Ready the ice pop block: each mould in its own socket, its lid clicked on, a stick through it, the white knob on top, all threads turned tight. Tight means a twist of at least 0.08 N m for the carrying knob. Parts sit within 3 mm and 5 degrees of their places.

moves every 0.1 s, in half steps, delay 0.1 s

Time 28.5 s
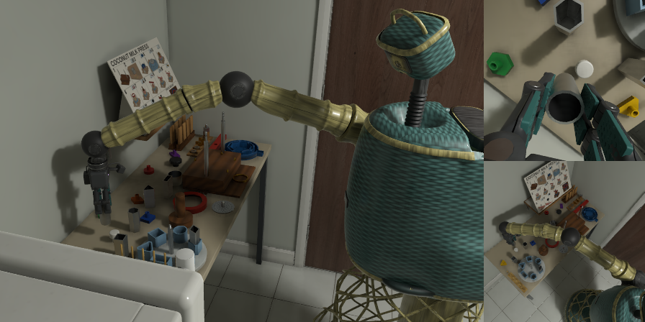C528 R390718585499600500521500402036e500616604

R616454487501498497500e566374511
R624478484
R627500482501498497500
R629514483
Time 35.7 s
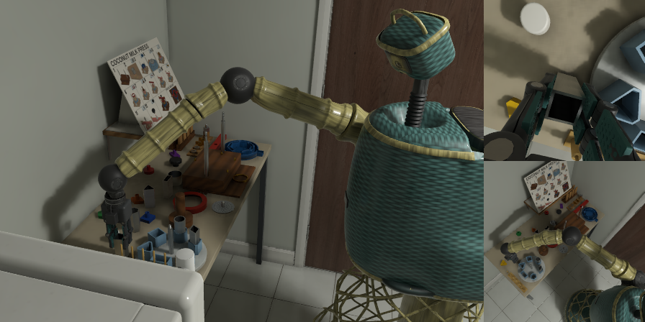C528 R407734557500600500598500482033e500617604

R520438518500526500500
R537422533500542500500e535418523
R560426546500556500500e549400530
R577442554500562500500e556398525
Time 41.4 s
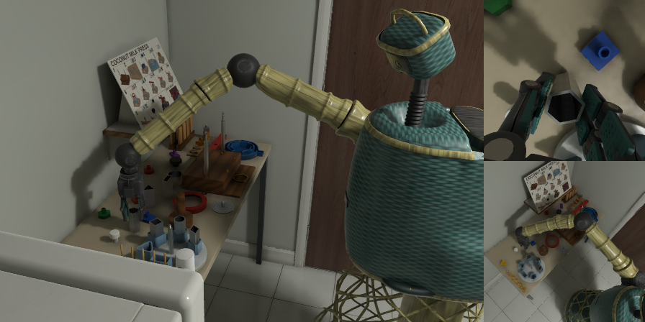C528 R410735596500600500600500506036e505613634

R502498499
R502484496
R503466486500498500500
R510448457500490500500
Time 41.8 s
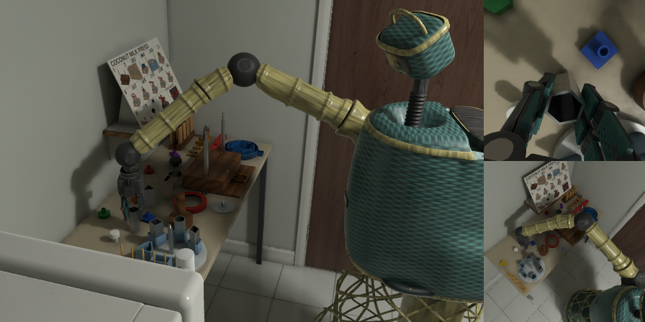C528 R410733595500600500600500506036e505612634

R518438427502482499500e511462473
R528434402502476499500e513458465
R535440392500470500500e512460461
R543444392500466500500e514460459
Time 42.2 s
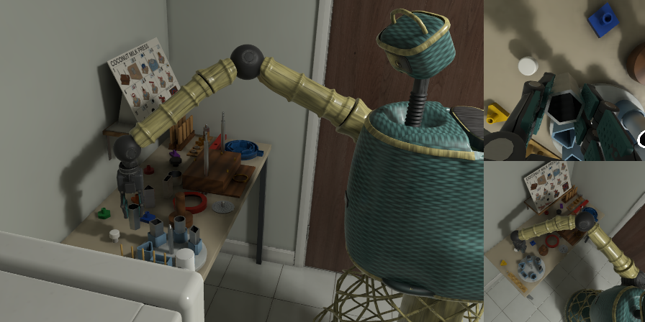C528 R415720578500600500598500521036e507604628

R553452392499464498500e514464464
R572464399499464498500e517462472
R589480411500464500500e521458481
R606496436499466498500
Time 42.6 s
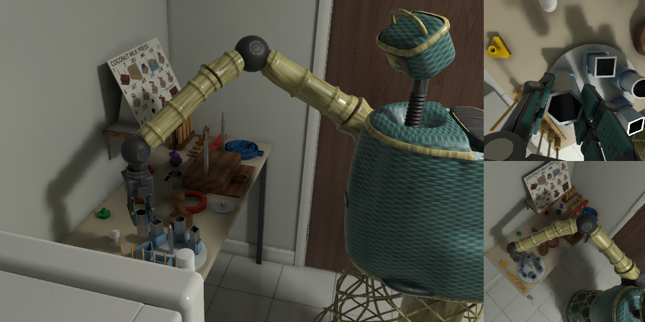C528 R428710555500600500588500547036e511595620

R618508457499468498500
R621520472499472498500
R610528484499476498500
R572532492501486497500
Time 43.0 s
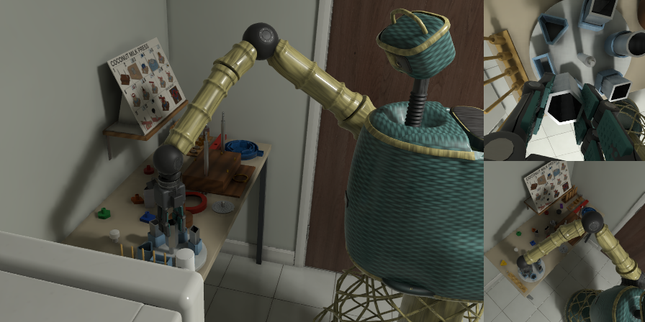C528 R454713545499600500575501566036e517585619

R538532499501494497500
R513520501499498498500
hold
hold
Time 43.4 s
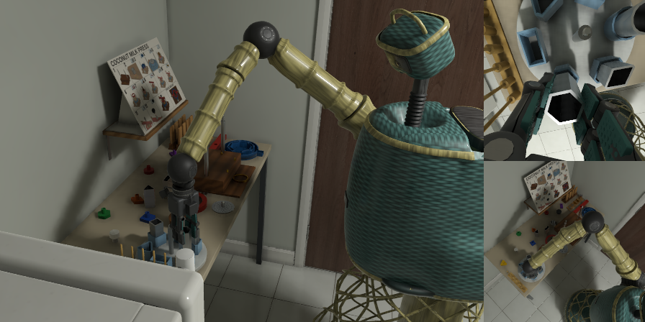C528 R461718545500600500572500570036e518584619

hold
R503508501
R504516499e494512502
R503526501500498500500e490516500
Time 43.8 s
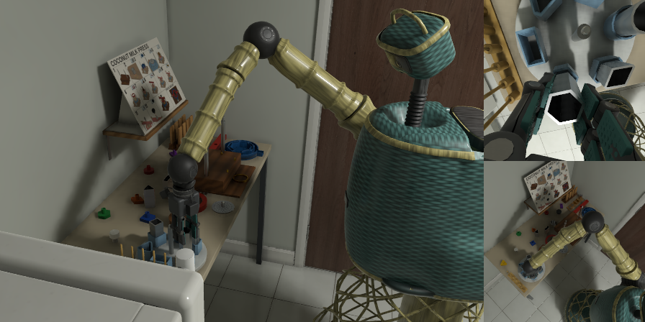C528 R462719545501600500572500570036e518584619

R501534502e487518495
R500540500
R502542499
R502532499
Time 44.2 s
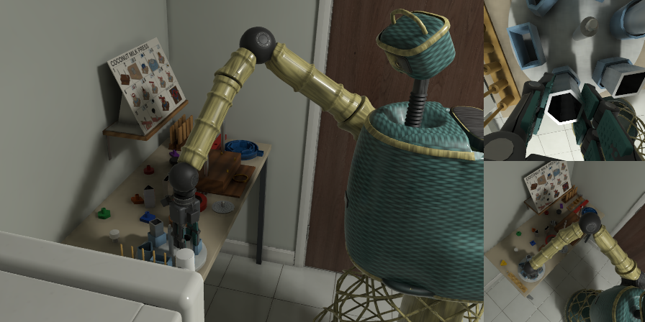C528 R462727545500600499571500570036e515588618

R502522499
R500510500
hold
hold
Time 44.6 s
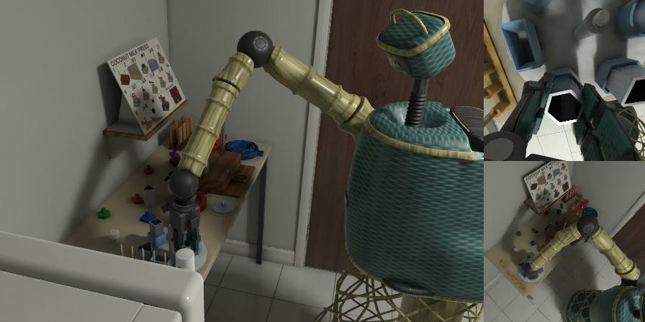C528 R462731545501600500571500570036e513591616

R501500502500500500515
hold
R500500500
hold
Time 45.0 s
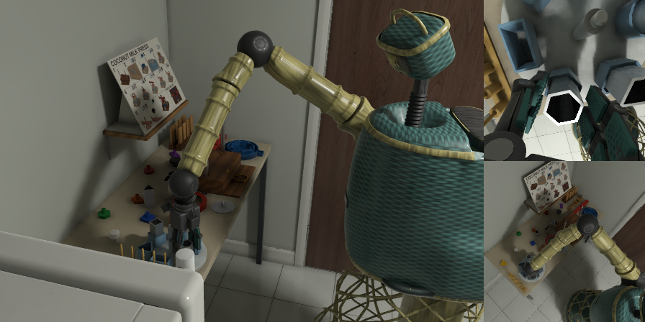C528 R462731545501600499571500570051e513591616

R501490497
R502476499
R499458503
R496446508501500502500
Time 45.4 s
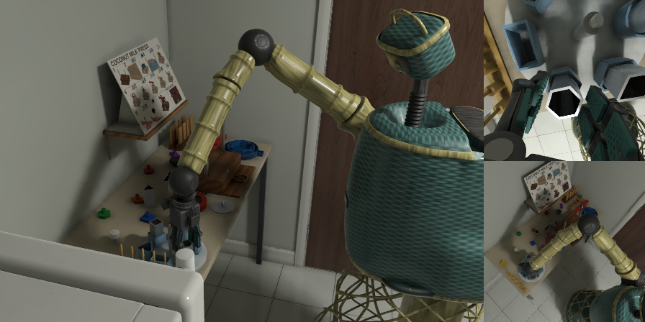C528 R462728545501600500571500570051e514589617

R484440526504500502505
R467438551505500504500
R452444578506502506500e523482552
R442456597507502507500
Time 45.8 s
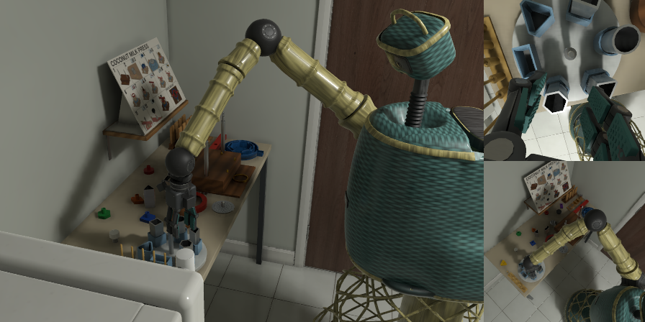C528 R457715553498600502571500570056e520583622

R438470609508500509500
R436482613511500509500
R440496615512500511500
R441506617512500511500
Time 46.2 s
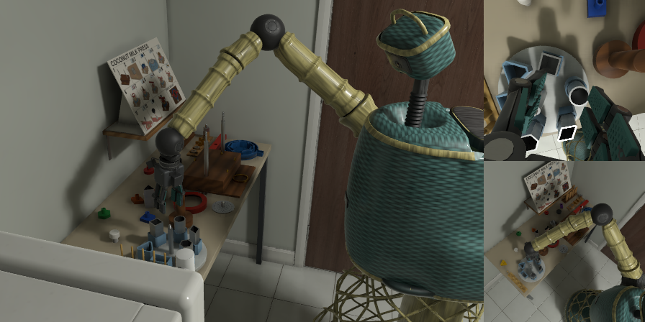C528 R443709577491599509572500570056e524581633

R444512617512502511500e502510532
R445514615513502513500e500512532
R446516616512500511500e499514527
R446516616512500511500e497518528
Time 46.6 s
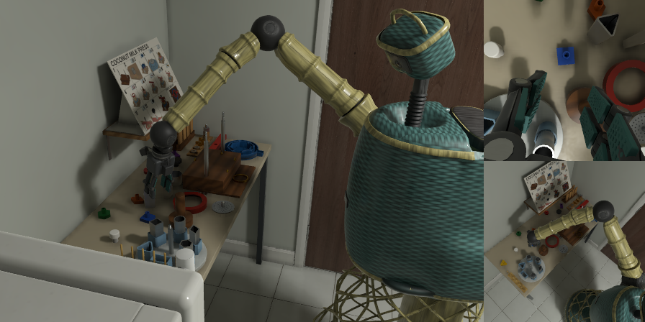C528 R431712604484597517572500569056e524583641

R448520612509500510500e495522528
R451524606508500509500e492526527
R461528582506500506500
R475528548505500504500
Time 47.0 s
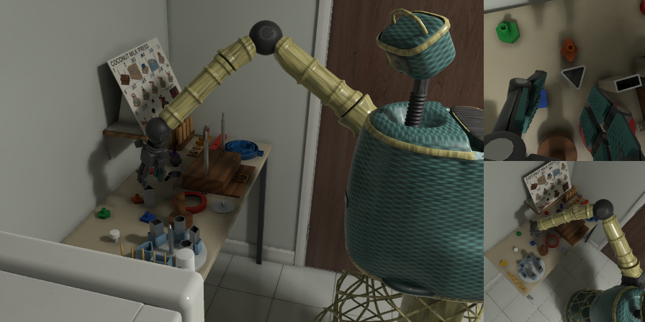C528 R420716628478595523572500569056e523589648

R488522522
R496510505
hold
hold
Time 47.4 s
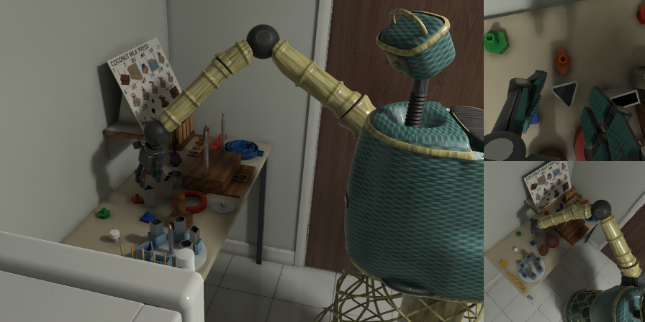C528 R417720632477594525572500569056e521592650

R500508500
R500518500
R499532503500502500500
R498542504
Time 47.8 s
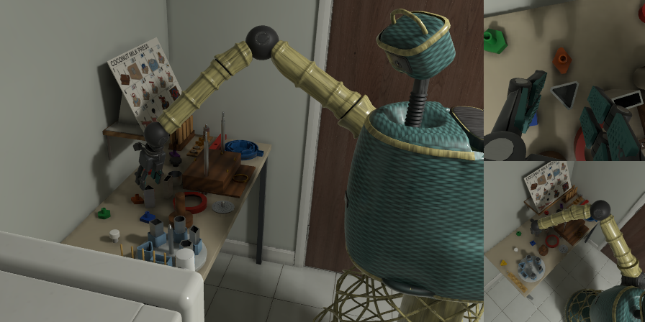C528 R417723633477594525573500569056e520593649

R498548504
R495544503
R497536502e488522501
R498522504e493514504
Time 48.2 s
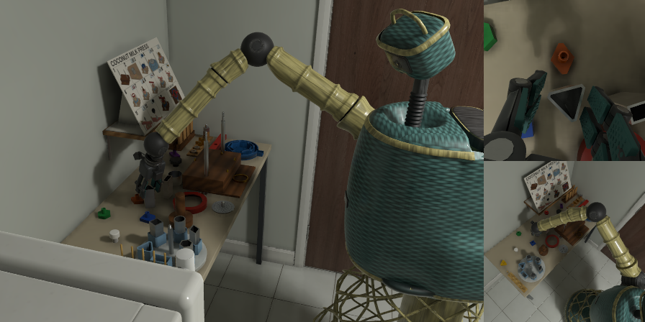C528 R416733634477594525573499568056e516599648

R499510503e497508502
R500502500501500502474
hold
hold
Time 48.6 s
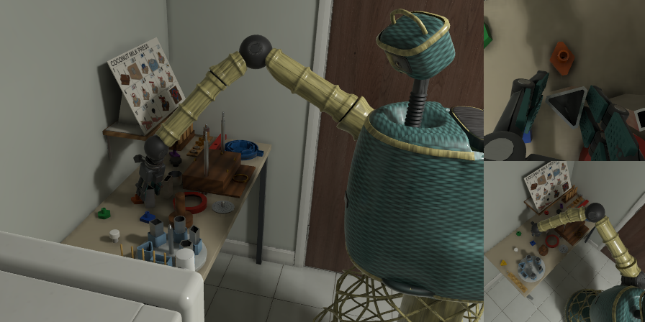C528 R416735634477594525573500568042e515601648

hold
R500498500
R499484496
R499470488498502501490
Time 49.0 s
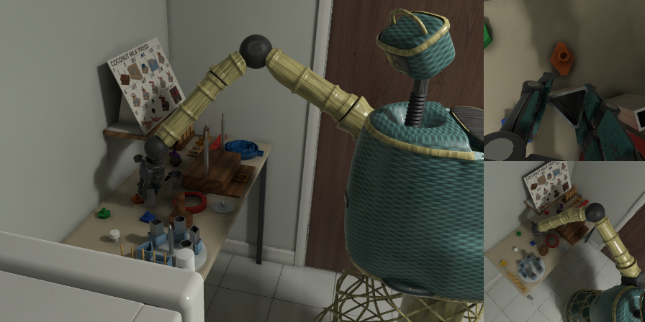C528 R416735634477594525573500568038e515600648

R496456466500506500500
R493448440500510500500
R488446414500514500500e493478447
R487450398500516500500e487486434
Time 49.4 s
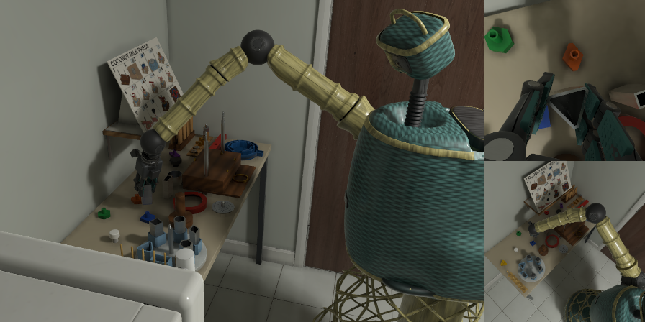C528 R415725625477594526577501564038e516596643

R487458391500518500500e483490422
R488466385500522500500e483496415
R490472386500522500500e482502413
R498478383500522500500e484504412
